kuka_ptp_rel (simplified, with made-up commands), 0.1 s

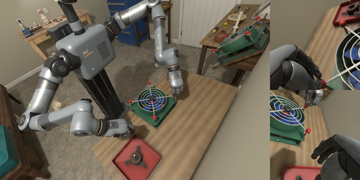R joints 4 64 -2 126 80 -71 -18, 489 -268 177, 1 0 -100, 61 79 0, 50, tips 17 14 123, 27 80 124, 6 80 125, -13 40 66. L joints 97 64 -118 113 64 -16 39, 579 98 134, 2 -1 -100, -67 74 -2, 0, tips 17 -38 123, 24 -56 125, 6 -49 123, -13 -40 67. Torso joints 659. Base. Camera 772 -376 731, -51 47 -72, 80 57 -20

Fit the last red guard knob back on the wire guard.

R: PTP_REL {A1 0.09, A2 -0.01, A3 -0.07, A4 -0.09, A5 0.02, A6 -0.02, A7 -0.02}
R: GRIP(50.2)
L: PTP_REL {A1 -0.75, A2 -0.25, A3 0.23, A4 -0.44, A5 -0.70, A6 0.13, A7 0.30}
L: SET_thumb({thumb_x 0.4, thumb_y -2.9, thumb_z -0.8})
